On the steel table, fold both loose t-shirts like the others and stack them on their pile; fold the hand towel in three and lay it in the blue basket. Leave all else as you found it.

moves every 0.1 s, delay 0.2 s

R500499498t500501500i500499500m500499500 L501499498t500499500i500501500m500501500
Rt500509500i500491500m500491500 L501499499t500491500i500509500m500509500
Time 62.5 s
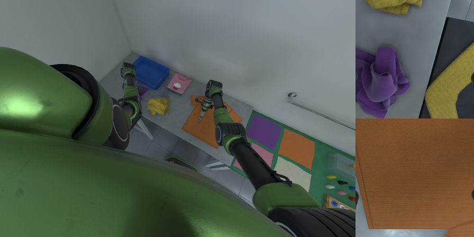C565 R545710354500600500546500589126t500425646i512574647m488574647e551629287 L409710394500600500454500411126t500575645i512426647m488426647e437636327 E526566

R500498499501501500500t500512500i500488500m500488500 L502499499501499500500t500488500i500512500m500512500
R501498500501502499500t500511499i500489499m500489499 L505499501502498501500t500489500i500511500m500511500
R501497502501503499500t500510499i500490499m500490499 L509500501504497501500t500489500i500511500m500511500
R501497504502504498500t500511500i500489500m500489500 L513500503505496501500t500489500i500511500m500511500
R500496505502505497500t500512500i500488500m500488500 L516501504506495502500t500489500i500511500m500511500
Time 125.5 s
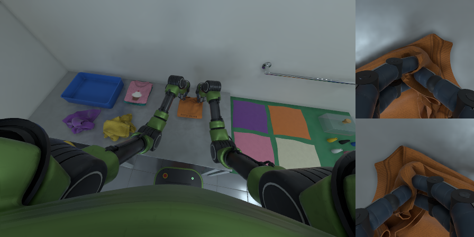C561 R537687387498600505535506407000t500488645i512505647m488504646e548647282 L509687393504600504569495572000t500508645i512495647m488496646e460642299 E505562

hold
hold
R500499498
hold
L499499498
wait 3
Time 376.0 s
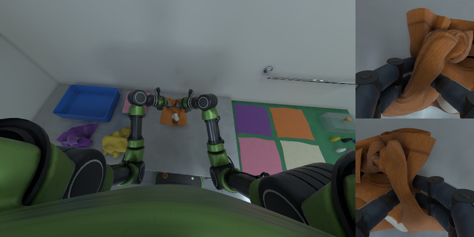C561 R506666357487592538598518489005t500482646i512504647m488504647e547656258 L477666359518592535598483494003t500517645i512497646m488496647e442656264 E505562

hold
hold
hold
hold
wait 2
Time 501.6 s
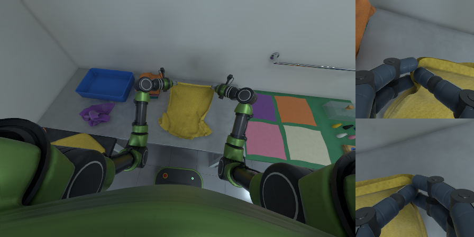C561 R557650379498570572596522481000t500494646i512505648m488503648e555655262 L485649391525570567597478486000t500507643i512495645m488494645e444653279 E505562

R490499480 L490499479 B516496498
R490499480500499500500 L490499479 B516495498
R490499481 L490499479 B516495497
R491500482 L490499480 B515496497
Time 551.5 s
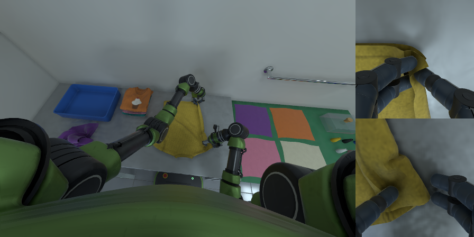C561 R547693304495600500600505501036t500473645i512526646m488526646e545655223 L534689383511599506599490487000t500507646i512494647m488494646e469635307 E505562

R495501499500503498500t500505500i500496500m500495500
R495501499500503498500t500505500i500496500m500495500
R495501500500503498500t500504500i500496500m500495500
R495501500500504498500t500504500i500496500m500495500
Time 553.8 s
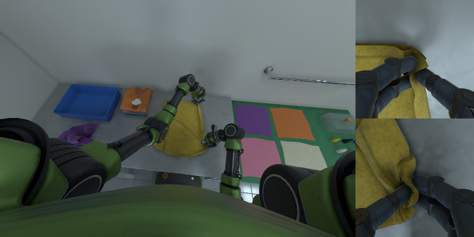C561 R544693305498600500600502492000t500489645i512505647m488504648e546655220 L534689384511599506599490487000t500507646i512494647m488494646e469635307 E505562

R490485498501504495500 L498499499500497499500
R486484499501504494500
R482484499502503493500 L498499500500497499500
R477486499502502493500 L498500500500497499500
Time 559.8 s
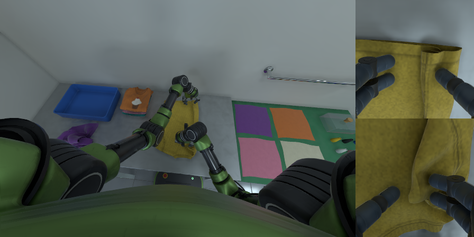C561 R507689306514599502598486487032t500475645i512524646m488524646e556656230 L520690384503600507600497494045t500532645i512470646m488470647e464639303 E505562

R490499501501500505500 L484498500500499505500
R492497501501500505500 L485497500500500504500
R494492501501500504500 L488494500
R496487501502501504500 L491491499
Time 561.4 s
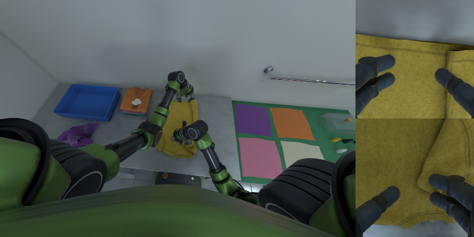C561 R502683308504600505599497485031t500475645i512524646m488524646e555656231 L510684385496600507600505494040t500530645i512472646m488472647e461640303 E505562

R505495502501501502500t500498501i500502501m500501501 L484491494t500496499
R506494503501501503500 L480489493501499498500t500498500
R507493507502500503500 L476487491501499498500t500496499i500503499m500504499
R507493509502500504500i500501500 L472486488501499497500t500501500i500499500m500501500
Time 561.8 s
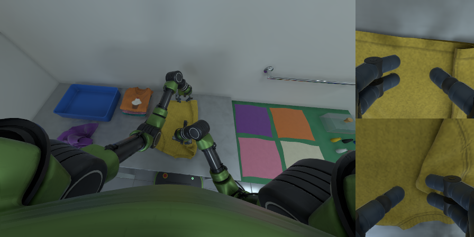C561 R503682309502600506599499485025t500479644i512521646m488521646e555656230 L506682384496600508600504495031t500524645i512476646m488477646e459642301 E505562

R506493513502501504500 L468486483502499497500t500501500i500500501
R504493516502501504500 L464487479502498497500t500501501m500499501
R502493523502500503500 L461488473501498497500
R500493529 L458490467500498497500
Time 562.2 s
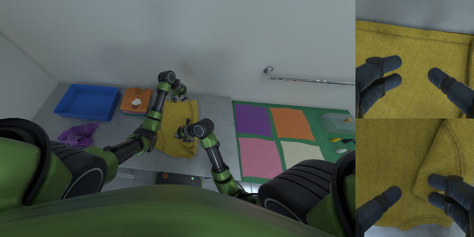C561 R505680312498600508599504484029t500476645i512523647m488522647e554656230 L498678381499600510600501496029t500524645i512477646m488478646e455645297 E505562

R498493538501499501500 L457491459499498497500
R497494544501499500500 L456493453499497497500
R496495548501498500500 L458494449499497497500
R496495550 L461495448499497497500
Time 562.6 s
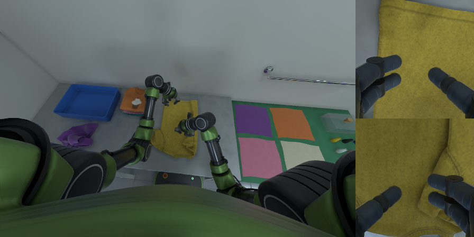C561 R506678323495599509599507485029t500476645i512523647m488522647e550657242 L482674369504599511600496499030t500524646i512477647m488477647e446652283 E505562

R495495551502499500500 L467496451499498498500
R495496550501499500500 L473497455499498498500
R493498548501499500500 L478499459498498498500
R491499545501498500500 L483501463498498499500
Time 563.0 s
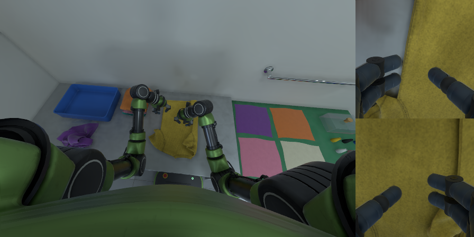C561 R505677339495599510599507486029t500476645i512523647m488522647e547656254 L470673354507599511600493502030t500524646i512477647m488477647e442655270 E505562

R487501543501498499500 L485502466497498500500
R483502543500498498500 L487503467497498500500
R478504542500499498500 L488504468
R474505542500499498500 L489505470497499500500
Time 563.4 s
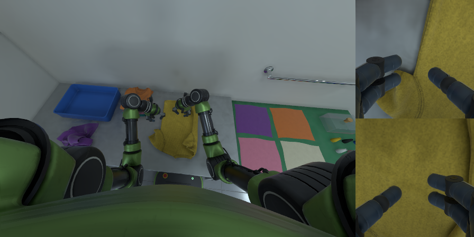C561 R502677355495599510599506488029t500476645i512523647m488522647e543653269 L463673341508599509600491505030t500524646i512477647m488477647e441657258 E505562

R472507539500499498500 L490507473497499500500
R471507538500499498500 L492507476
R471508534501499498500 L494508479498499499500
R472507530501499498500 L496507482
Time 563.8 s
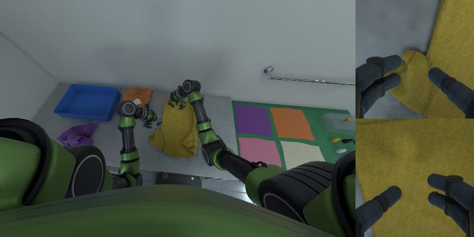C561 R493679372498600509599503490029t500476645i512523647m488522647e536644286 L458675330508599506599491507030t500524646i512477647m488477647e441657246 E505562

R475507525 L497507485498499500500
R478506521500499499500 L499506488
R483505517 L499505490499499500500
R486504513 L500504493499499500500
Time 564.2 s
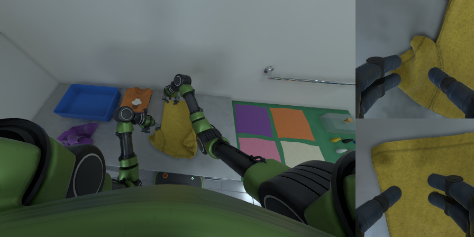C561 R484682382500600508600501491029t500476645i512523647m488522647e530636296 L457678324509600504599491508030t500524646i512477647m488477647e442656241 E505562

R490503508 L500503495
R493501505501499500500 L501502496
R497500502
hold
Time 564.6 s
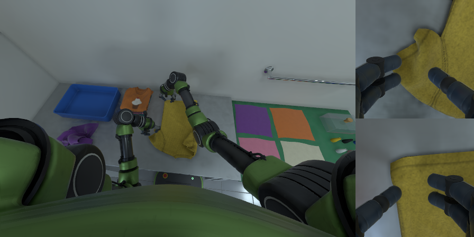C561 R479684387501600508600500492029t500476645i512523647m488522647e527632300 L456679322509600503599491509030t500524646i512477647m488477647e442656239 E505562

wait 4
R501499499
R502499499
hold
hold
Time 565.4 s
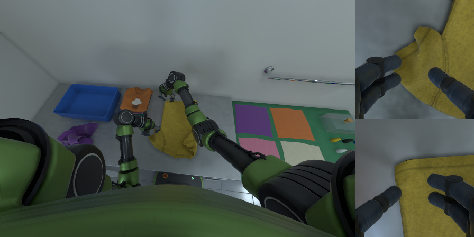C561 R479684388501600509600500492029t500476645i512523647m488522647e527632301 L456680322509600503599491509030t500524646i512477647m488477647e442656238 E505562

hold
R500501499 L500502498
R499503499 L500505497
R499507500499500500500 L500512495499500501500
R499511500 L499517494499500502500
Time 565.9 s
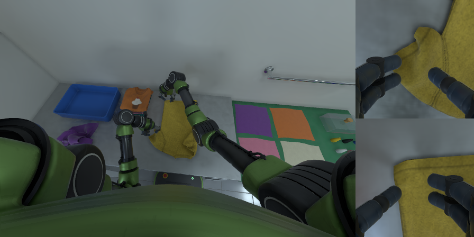C561 R479684388501600509600500492029t500476645i512523647m488522647e527632301 L456680322509600503599491509030t500524646i512477647m488477647e442656238 E505562

R499514500498500500500 L499521493499500503500
R498516499 L499522492499500503500
R498515499 L499522492499500503500
R498514499499500500500 L499521492499500502500
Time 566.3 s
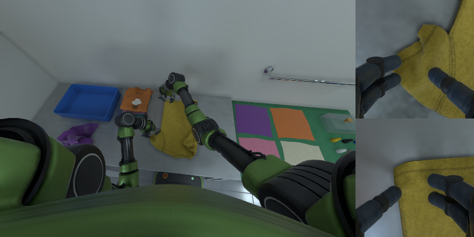C561 R478688388501600507600500492029t500476645i512523647m488522647e527630302 L456686320507600501599493509030t500524646i512477647m488477647e442655234 E505562

R498511500 L500517494499500502500
R499508500499500500500 L500512495
hold
hold
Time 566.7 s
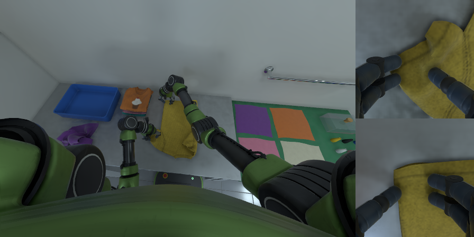C561 R477693388501600506600500492029t500476645i512523647m488522647e526629304 L455693318504600500600496509030t500524646i512477647m488477647e442655232 E505562

Rm500501500 Li500499500m500499500
hold
Lm500498500
Li500498501
Rm500501501 L501502499
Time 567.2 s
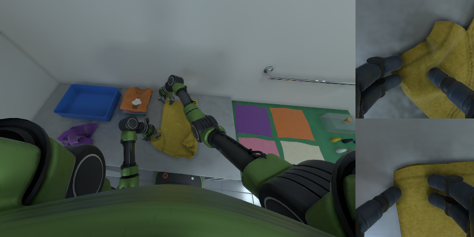C561 R477693389501600505600499492029t500476645i512523647m488522646e526628304 L455693318503600500600497509029t500524646i512478646m488478646e442655232 E505562

Rt500504500i500495500m500497501 Lt500495500i500503501m500503501
R502502498 L502502499
R504502498t500504500i500495500m500496500 L504502499t500495500i500504501m500504501
R505502498t500504500i500495500m500496500 L505502500t500495500i500504500m500505500
R506502498t500504500i500495500m500496500 L506502500t500495500i500504500m500505500
R506501498t500504500i500495500m500497501 L506502500t500495500i500504500m500505500
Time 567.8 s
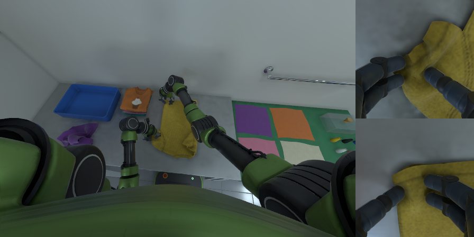C561 R478694388501600505600499492019t500481645i512517646m488518646e526629304 L456693318503600500600497509018t500518646i512483646m488483646e442655232 E505562

R506501498t500504500i500495500m500497501 L505502499t500495500i500503501m500504501
R505501498t500504500i500496500m500497501 L505501499t500495500i500503501m500504501
R504501499t500504500i500496500m500497501 Lt500495500i500503501m500504500
Rt500504500i500496500m500497501 Lt500495500i500504500m500505500
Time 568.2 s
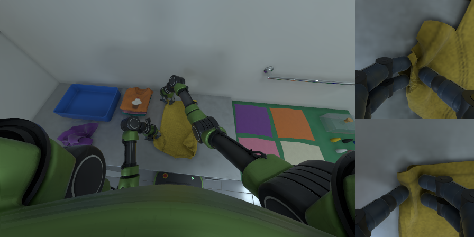C561 R480693388501600505600500492009t500486645i512511646m488512646e527630303 L458693318503600500600497509006t500512645i512488646m488489646e441655232 E505562

Rt500505500i500496500m500497501 Lt500495500i500504500m500505500
R501502498t500505500i500495500m500496501 Lt500495500i500504500
R501502498t500505500i500495500m500496500 Lt500495500i500504501m500505500
Rt500506500i500495500m500495500 Lt500500499i500504500
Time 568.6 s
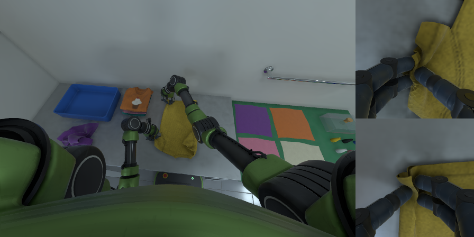C561 R480693388501600505600500492001t500490646i512508647m488508646e527630303 L458693318504600500600496509000t500508646i512492646m488492647e441655232 E505562

Rt500502499i500494499m500495500 Lt500500499i500506500m500504500
Ri500493499m500495500 Li500506499m500501499
Rt500507497i500495498m500497499 Li500506499
Rt500514495i500492496m500494497 Lt500492497i500504498m500506498
Rt500520492i500488494m500490495 L501502500t500487494i500508496m500510496
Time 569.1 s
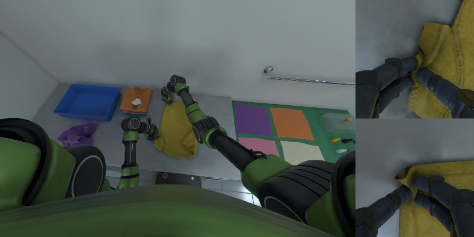C561 R480693389501600505600500492000t500489647i512505648m488505647e527630304 L458693318504600500600496509000t500510646i512496647m488494647e441655232 E505562

Rt500520490i500487493m500489494 Lt500483491i500511494m500514494
hold
Rt500519491m500489495
L501501499
R501501498500500501500 L501499499
L502496498500500501500
R502500498500500502500 L504492498501500502500
R502499498500500502500 L506487497
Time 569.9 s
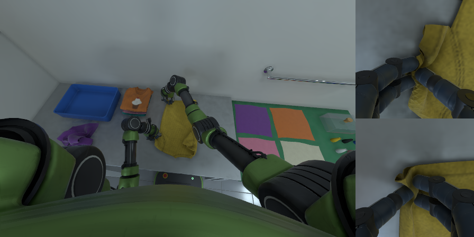C561 R480693388500600505600500492000t500491646i512506647m488505646e528630303 L458693318504600500600496509000t500508645i512496646m488495647e441655232 E505562

R503497498501500503500 L509484496502500503500
R504496499501500504500 L512481496502499503500
R504494499501500505500 L515479495503500504500
R505493499501500506500 L519477495503500505500
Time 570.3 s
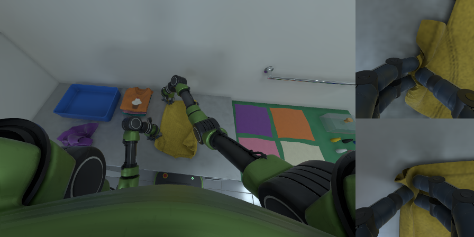C561 R481693388497600506600503492000t500491646i512506647m488505646e529631302 L460689317501600501600499509000t500508645i512496646m488495647e440654231 E505562

R505493499501499506500 L523477494502500505500
R506493499501499506500 L527478495502500506500
R506494499501499506500 L530479495502501506500
R507495499501500506500 L532482495503501506500
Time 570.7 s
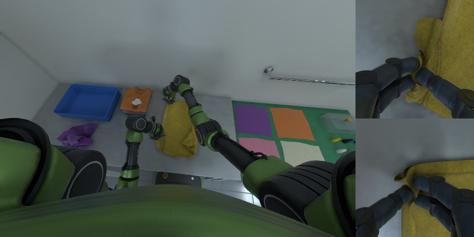C561 R482691388492599507599509492000t500491646i512506647m488505646e531633301 L465682316496600504599504509000t500508645i512496646m488495647e437654231 E505562

R507495499501500507500 L534487495502501505500
R507495499501500507500 L534493495501501505500
R508495499501500507500 L534498496500501505500
R509495499500500506500 L533502496500502505500
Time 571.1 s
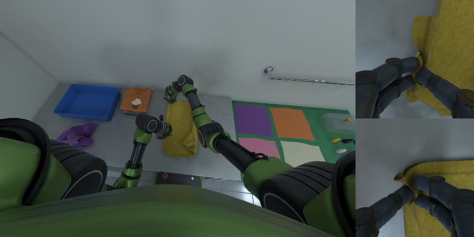C561 R484689388483598508598517493000t500491646i512506647m488505646e534636299 L477676314488599507599512509000t500508645i512496646m488495647e433656239 E505562

R510496499500499506500 L534506496500502504500
R510496499500499506500 L533510495499502504500
R510497499501499507500 L532513495499501504500
R509497499501500506500 L530514496499501504500
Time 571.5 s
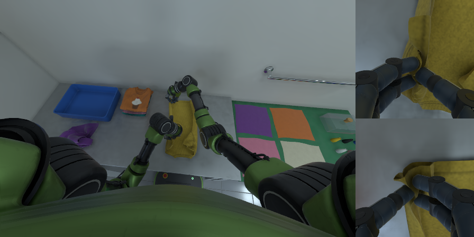C561 R486688388477597509597524494000t500492646i512506647m488505646e536637298 L487677313482598508598517507000t500508645i512496646m488495647e434656244 E505562

R509498499500500505500 L527515497500501503500
R507497499500500504500 L522514497500502503500
R506498499500500503500 L517513497
R504498499500500503500 L513510498500501501500
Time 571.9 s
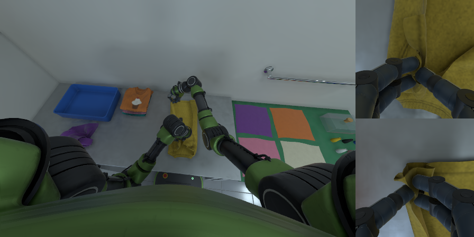C561 R489687387470595509595531494000t500492646i512506647m488505646e539638296 L498682312477597507597523505000t500508645i512496646m488495647e438657250 E505562

R503499499 L509507498
R502499499 L506504498
hold
L501501499500500500500
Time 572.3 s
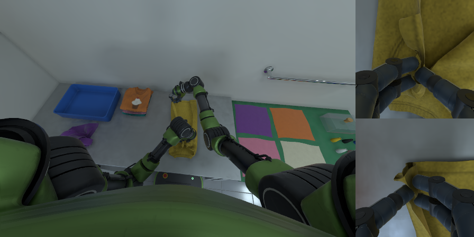C561 R491687387467594509594534494000t500492646i512506647m488505646e540639296 L502686311475597508597525504000t500508645i512496646m488495647e439657252 E505562

hold
hold
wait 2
R502500499500500497500t500516492i500487494m500490495 L500499499500500498500t500485493i500510495m500511495
R504501499500500494500t500505496i500498497m500500498 L501499499499500495500t500494496i500501497m500502497
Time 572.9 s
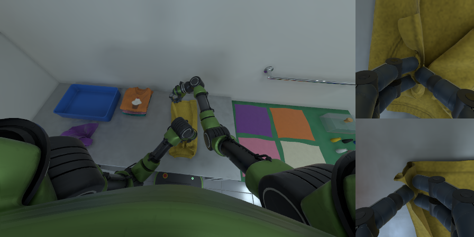C561 R491687387467594509594534494000t500492646i512506647m488505646e541639296 L503686311475597507597525504000t500508645i512496646m488495647e439657252 E505562

R506502498500501491500t500487499i500515499m500516500 L502499499499501492500t500509500i500488500m500488500
R508503498500501490500t500478500i500523500m500522501 L503499499499501489500t500517500i500482500m500482500
R510504498500501489500t500477501i500523501m500524501 L505499499500501487500t500518501i500482501m500481501
R512504498499501488500t500487500i500514500m500514500 L506499499500500486500t500510501i500489501m500489501
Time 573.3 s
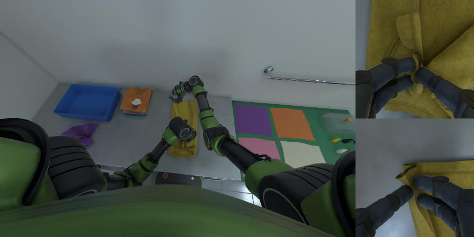C561 R493687387475596509596526494019t500481645i512517646m488517646e540638296 L504686311483598506599517503012t500515645i512486646m488486646e438657250 E505562

R513504498499501488500i500505500m500506500 L507500499499501486500m500496500
R514504498499501488500 L508500499499501486500i500499500
R516504498500500489500 L509500499499501488500
R517503498500500490500 L511500499499501489500
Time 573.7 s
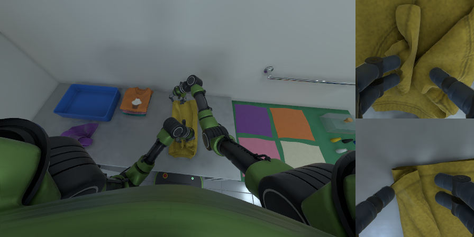C561 R497689387488599508599512492045t500468646i512530647m488531647e539638296 L506686311499600505600501502032t500525646i512476647m488476647e435657246 E505562

R518502498500500492500 L514500500499501490500
R518501498499501493500 L517500500499501490500
R518500498499501494500 L517500500499501491500
R517499498500501494500 L516500500499501491500
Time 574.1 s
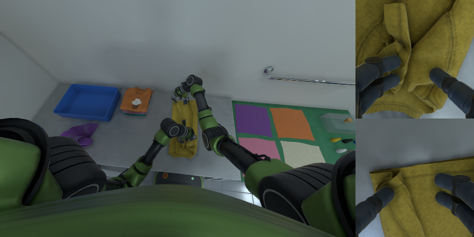C561 R504690386499600507600502492045t500468645i512530647m488531647e539638296 L511686311512599503599488501032t500525646i512476646m488476647e434657245 E505562

R515498498500500495500 L512500500499501492500
R514497498500500496500 L507498500500500493500
R512494498 L503492500
R510491498 L501487499501499497500
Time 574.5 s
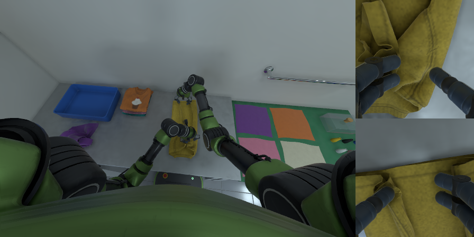C561 R509690386505600507600496492045t500468645i512530647m488531647e540639296 L516686311521598502598479500032t500525646i512476646m488476647e434657245 E505562

R507487499 L500485499
R505484499 L500486499
R502487499 L500491500500500499500
R501492499 L500495500
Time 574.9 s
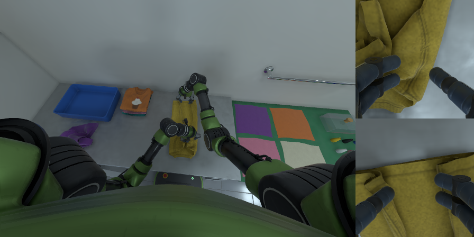C561 R512687385505600507600495492045t500468645i512530647m488531647e541639295 L516682311524597503597476501032t500525646i512476646m488476647e434656245 E505562

hold
hold
hold
hold
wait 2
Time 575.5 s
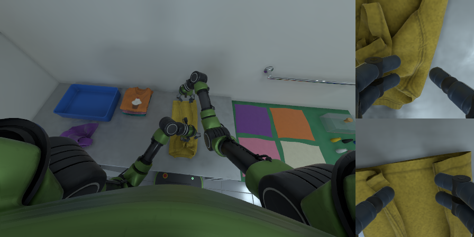C561 R512685385506600506600495492045t500468645i512530647m488531647e541639296 L516680311525597503597475501032t500525646i512476646m488476647e434657245 E505562

R499500499
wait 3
R501498499t500504500i500495500m500495500 L499499498t500501500i500499500m500499500
R502498498t500505500 L498499498500499500500
R503496497500501501500t500505500m500495500 L495498498
R505495496t500504499i500497499m500497499 L492497498500498500500
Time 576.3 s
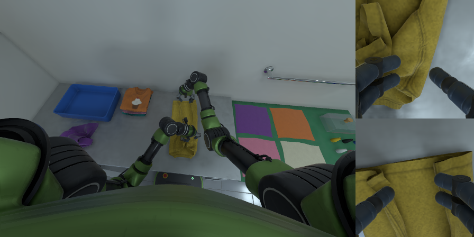C561 R512685385506600506600495492041t500470645i512528647m488529647e541639296 L516680311525597503597475501033t500526646i512476646m488476647e434656245 E505562

R507494494500502502500t500501500i500499500m500499500 L488496497500497501500
R508493493500502502500 L485496495499497501500
R510491490500502503500 L482495495499496501500
R511490487501502504500 L480494494499496501500
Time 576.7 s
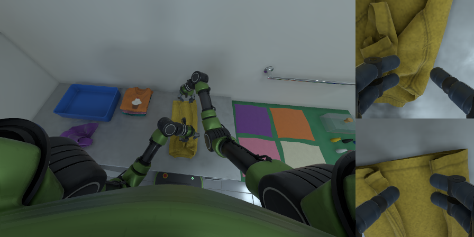C561 R514683384504600506599497490034t500474645i512525646m488525646e542640294 L513679311524597503597476504034t500526646i512475646m488475647e432656242 E505562

R513489482501503504500 L478494493498495501500
R514489479500504505500 L476494493498494501500
R515489474500504505500 L475495492498494501500
R515491470499505505500 L476495491498493502500
